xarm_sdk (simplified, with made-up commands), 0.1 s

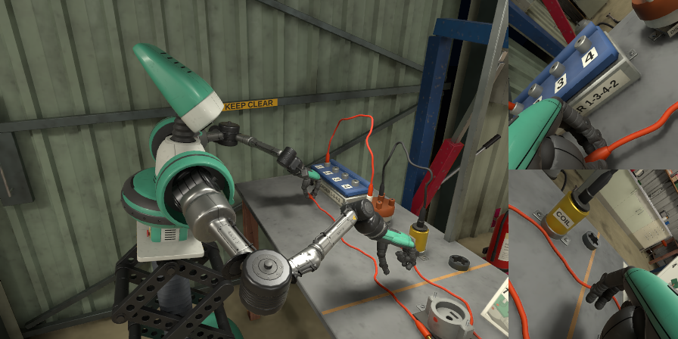R 558 -389 66, 9 -21 -97, 99 -8 11, 46, tips 15 16 125, 24 77 125, 7 77 126, -10 40 66, -21 39 59. L 560 115 46, 7 11 -99, -99 -9 -8, 9, tips 13 -30 124, 23 -54 126, 5 -55 125, -10 -41 57, -22 -41 51. Base. Camera -31 -971 673, 28 88 -39, 95 -32 -3
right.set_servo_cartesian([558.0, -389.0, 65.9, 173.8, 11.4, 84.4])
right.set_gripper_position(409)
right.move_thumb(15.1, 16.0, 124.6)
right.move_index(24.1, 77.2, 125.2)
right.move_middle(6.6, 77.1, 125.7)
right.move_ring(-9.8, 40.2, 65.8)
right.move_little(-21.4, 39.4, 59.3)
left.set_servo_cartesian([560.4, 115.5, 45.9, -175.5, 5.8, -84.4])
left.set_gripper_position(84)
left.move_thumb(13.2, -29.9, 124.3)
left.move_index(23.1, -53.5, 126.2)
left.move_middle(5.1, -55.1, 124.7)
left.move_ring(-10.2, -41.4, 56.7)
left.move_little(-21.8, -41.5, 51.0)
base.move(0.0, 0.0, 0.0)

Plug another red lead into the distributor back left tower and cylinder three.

right.set_servo_cartesian([557.9, -389.1, 65.5, 173.8, 11.5, 84.4])
right.set_gripper_position(406)
right.move_thumb(15.0, 16.1, 124.6)
right.move_index(24.6, 77.0, 125.2)
right.move_ring(-9.8, 40.2, 66.0)
right.move_little(-20.7, 39.4, 59.5)
left.set_servo_cartesian([544.0, 168.2, 48.5, -176.1, 5.9, -84.4])
left.set_gripper_position(3)
left.move_thumb(17.0, -55.8, 114.7)
left.move_index(20.7, -39.4, 120.8)
left.move_middle(5.1, -44.1, 119.7)
left.move_ring(-10.2, -43.4, 55.7)
left.move_little(-21.4, -41.6, 50.5)
base.move(0.1, 0.0, 0.0)
